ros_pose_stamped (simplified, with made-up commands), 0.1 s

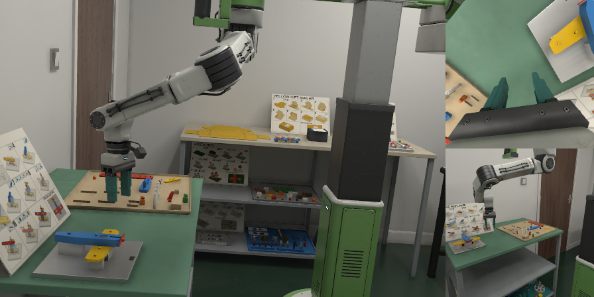R 643 241 114, -5 1 -100, 43 90 -2, 51. Base. Camera 383 1546 528, -2 -98 -20, -100 0 7
pose: {position: {x: 0.6426, y: 0.2407, z: 0.1144}, orientation: {x: -0.221, y: -0.975, z: 0.003, w: 0.026}}
gripper: {position: 0.0514}
base: {forward: 0.0000, left: 0.0000, turn_left: 0.000}

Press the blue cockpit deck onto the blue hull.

pose: {position: {x: 0.6418, y: 0.1770, z: 0.1111}, orientation: {x: -0.293, y: -0.956, z: 0.007, w: 0.021}}
base: {forward: -0.0001, left: 0.0000, turn_left: 0.000}
